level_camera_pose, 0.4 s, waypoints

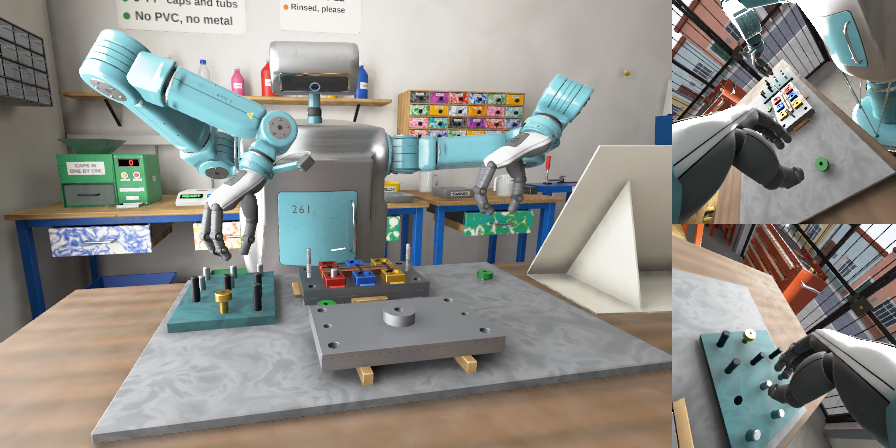R -173 162 596, 1 100 0, -74 0 -67, 20, tips 15 30 124, 23 65 125, 6 64 126. L 307 100 671, 0 100 0, 96 0 26, 41, tips 15 -18 124, 23 -74 126, 7 -74 125. Base. Camera 1136, 0 19 98, 100 0 0
R457541399501600500426500433020t500500500i500500500m500500500 L577525418500600500596500526041t500500500i500500500m500500500 B500500500

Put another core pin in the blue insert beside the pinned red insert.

R454551399500600500424500435020i500501500m500499499 Lt499501500
